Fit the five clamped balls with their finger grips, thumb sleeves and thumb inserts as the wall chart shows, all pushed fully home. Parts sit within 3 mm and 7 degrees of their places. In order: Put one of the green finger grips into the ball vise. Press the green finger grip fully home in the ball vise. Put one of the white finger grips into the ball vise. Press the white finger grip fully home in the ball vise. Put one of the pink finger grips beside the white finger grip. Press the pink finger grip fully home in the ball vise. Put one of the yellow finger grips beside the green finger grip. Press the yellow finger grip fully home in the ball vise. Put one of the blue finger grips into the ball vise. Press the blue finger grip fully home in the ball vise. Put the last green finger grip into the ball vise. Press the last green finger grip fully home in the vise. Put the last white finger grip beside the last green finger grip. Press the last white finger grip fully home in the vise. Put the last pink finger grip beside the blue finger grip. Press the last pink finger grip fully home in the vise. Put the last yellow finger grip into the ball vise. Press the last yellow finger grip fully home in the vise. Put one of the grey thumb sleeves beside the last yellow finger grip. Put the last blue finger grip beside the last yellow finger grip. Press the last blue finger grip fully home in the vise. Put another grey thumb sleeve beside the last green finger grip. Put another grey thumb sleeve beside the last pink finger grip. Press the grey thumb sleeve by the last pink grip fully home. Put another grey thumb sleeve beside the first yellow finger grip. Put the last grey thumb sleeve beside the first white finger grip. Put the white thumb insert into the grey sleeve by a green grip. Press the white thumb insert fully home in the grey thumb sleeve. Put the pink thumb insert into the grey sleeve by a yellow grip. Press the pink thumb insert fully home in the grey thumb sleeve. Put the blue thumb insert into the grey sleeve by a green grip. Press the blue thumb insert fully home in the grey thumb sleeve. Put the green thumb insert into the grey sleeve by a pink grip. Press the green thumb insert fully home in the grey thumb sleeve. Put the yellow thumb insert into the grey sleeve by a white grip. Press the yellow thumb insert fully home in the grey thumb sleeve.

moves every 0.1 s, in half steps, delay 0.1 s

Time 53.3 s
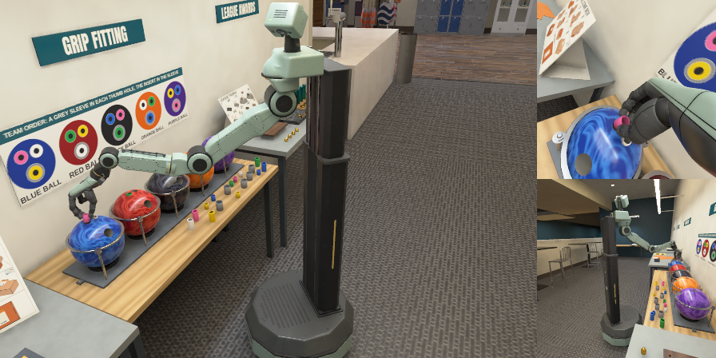C529 R305713579496600491400496493015t520539649i531574649m508572649r487552568e420671607

R502510505
R499510502
R498510499
hold
hold
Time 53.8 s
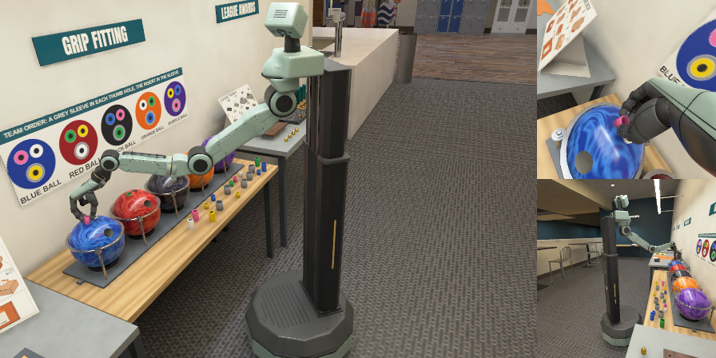C529 R305716580496600492400496493015t520539649i531574649m508572649r487552568e421672608

hold
R498504495513500495500t500511497i499496499m500493497
R496508489523500489500t500505499i499498500m500497499
R497508492517500492500t500499500i500501500m500501500
R499508497
